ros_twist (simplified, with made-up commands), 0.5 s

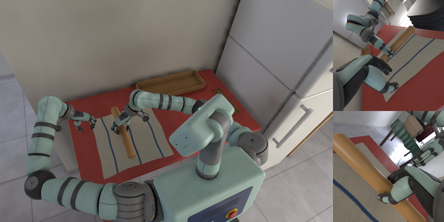R 493 153 69, 0 -1 -100, 1 100 -1, 32, tips 13 16 104, 18 60 105, 3 61 105. L 526 303 122, 0 -2 -100, 2 100 -2, 31, tips 12 -18 104, 18 -61 105, 4 -62 106. Base. Camera -121 294 947, 56 -34 -75, -42 -90 10

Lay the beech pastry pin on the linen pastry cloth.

right_twist: {linear: {x: 0.000, y: 0.003, z: -0.040}, angular: {x: 0.00, y: 0.00, z: 0.00}}
right_gripper: {position: 0.017}
right_thumb: {thumb_x: -0.002, thumb_y: 0.000, thumb_z: -0.001}
right_index: {index_x: 0.000, index_y: 0.000, index_z: 0.000}
right_middle: {middle_x: 0.000, middle_y: 0.000, middle_z: 0.000}
left_twist: {linear: {x: 0.000, y: -0.001, z: 0.000}, angular: {x: 0.00, y: 0.00, z: 0.00}}
left_gripper: {position: 0.032}
left_thumb: {thumb_x: 0.000, thumb_y: 0.000, thumb_z: 0.000}
left_index: {index_x: 0.000, index_y: 0.000, index_z: 0.000}
left_middle: {middle_x: 0.000, middle_y: 0.000, middle_z: 0.000}
cmd_vel: {linear: {x: 0.000, y: 0.000}, angular: {z: 0.000}}
